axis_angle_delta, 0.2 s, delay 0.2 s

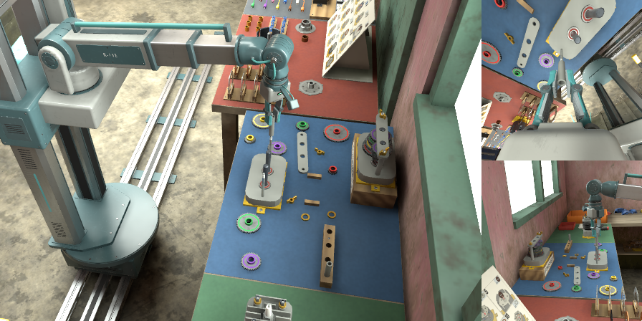R 695 -98 200, -2 2 -100, -77 -64 1, 14. Camera 788 -1183 1134, -12 69 -72, 99 17 0

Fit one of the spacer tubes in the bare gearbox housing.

position: 0.0 0.0 -2.0; gripper: 0.0
